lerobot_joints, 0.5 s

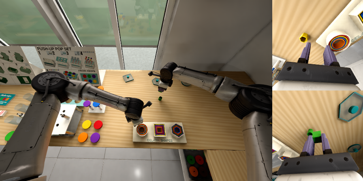R joints 92 26 -107 80 94 -74 -22, 608 -138 98, 1 0 -100, 97 -25 1, 24. L joints 89 21 -107 119 81 -75 41, 379 28 76, 0 0 -100, -85 -52 0, 40. Torso joints 314. Base. Camera 230 7 630, 54 5 -84, 10 -100 0
{"right_j1.pos": 92.1, "right_j2.pos": 25.7, "right_j3.pos": -107.0, "right_j4.pos": 79.6, "right_j5.pos": 94.3, "right_j6.pos": -74.2, "right_j7.pos": -22.2, "right_grip.pos": 25, "left_j1.pos": 88.9, "left_j2.pos": 21.3, "left_j3.pos": -107.0, "left_j4.pos": 119.4, "left_j5.pos": 80.5, "left_j6.pos": -75.2, "left_j7.pos": 41.1, "left_grip.pos": 43, "t1.pos": 313.7, "forward.pos": 0.0, "left.pos": 0.0, "turn_left.pos": 0.0}

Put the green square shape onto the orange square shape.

{"right_j1.pos": 96.2, "right_j2.pos": 34.7, "right_j3.pos": -110.3, "right_j4.pos": 110.0, "right_j5.pos": 89.2, "right_j6.pos": -72.2, "right_j7.pos": -9.8, "right_grip.pos": 24, "left_j1.pos": 90.0, "left_j2.pos": 32.7, "left_j3.pos": -106.9, "left_j4.pos": 111.1, "left_j5.pos": 83.7, "left_j6.pos": -74.2, "left_j7.pos": 42.7, "left_grip.pos": 43, "t1.pos": 311.0, "forward.pos": -0.1, "left.pos": 0.0, "turn_left.pos": 0.0}
